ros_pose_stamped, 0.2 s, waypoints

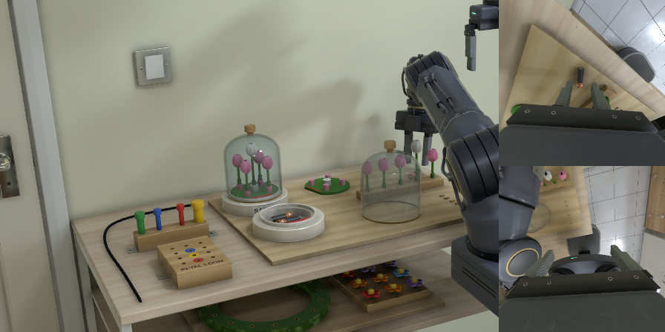R 377 -8 342, 0 0 -100, 0 -100 0, 110. L 643 49 57, -11 14 -98, -79 -62 0, 36. Base. Camera -1097 894 673, 93 -22 -30, -25 -97 -7
right_pose: {position: {x: 0.3773, y: -0.0078, z: 0.3417}, orientation: {x: 1.000, y: 0.000, z: 0.000, w: 0.001}}
right_gripper: {position: 0.1100}
left_pose: {position: {x: 0.6434, y: 0.0495, z: 0.0571}, orientation: {x: -0.896, y: 0.436, z: 0.080, w: 0.037}}
left_gripper: {position: 0.0358}
base: {forward: 0.0000, left: 0.0000, turn_left: 0.000}

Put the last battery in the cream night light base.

right_pose: {position: {x: 0.3772, y: -0.0078, z: 0.3417}, orientation: {x: 1.000, y: 0.000, z: -0.001, w: 0.001}}
left_pose: {position: {x: 0.6434, y: 0.0498, z: 0.0570}, orientation: {x: -0.896, y: 0.436, z: 0.079, w: 0.037}}
base: {forward: -0.0001, left: 0.0001, turn_left: 0.000}
